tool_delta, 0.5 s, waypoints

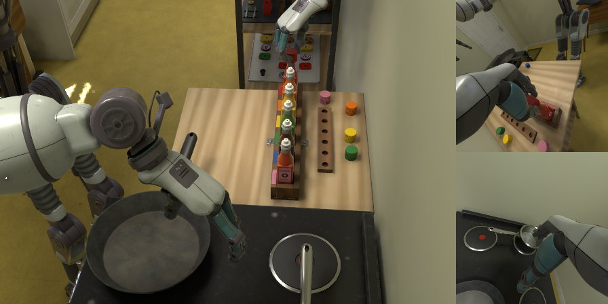R -84 760 571, 0 100 0, 83 0 -55, 119, tips 21 -14 152, 30 130 154, 6 130 155. L 129 899 1280, -1 100 0, 77 1 64, 22, tips 22 -37 153, 34 -78 155, 9 -80 154. Base. Camera 1084, -4 71 70, 100 5 0

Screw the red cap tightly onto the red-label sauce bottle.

R500500500500500500500i500500500m500500500 L499500501499502562485t500485496i497509497m500506498 B500500500
